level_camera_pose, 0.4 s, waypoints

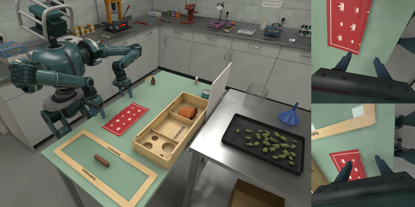R -327 696 830, 18 98 -12, -82 22 53, 68. L -193 696 1038, 18 98 -12, -83 22 52, 66. Base. Camera 763, 0 59 81, 100 0 0
R418674457518598488418522553068 L452674510518598488417522552066 B500500500

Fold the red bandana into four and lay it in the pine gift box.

R423665458512599498427510568110 L458665503503600493423507563110
